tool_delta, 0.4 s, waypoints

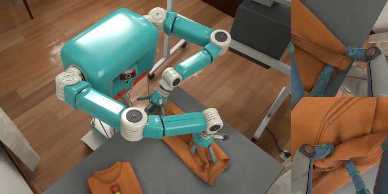R 226 1030 472, -8 100 -6, -77 -10 -64, 29, tips 0 -21 124, 93 0 111, 0 21 123, -96 0 108. L 17 1029 646, -45 82 -37, -64 -58 -51, 29, tips 0 21 123, 96 0 109, 0 -21 123, -95 0 109. Base. Camera 1841, 0 81 59, 100 0 0

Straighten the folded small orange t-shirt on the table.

R502494500500500500501i502500498m500500500r500500500 L499494496500500500501t500500500i500500500m500499500r499500499 B500500500
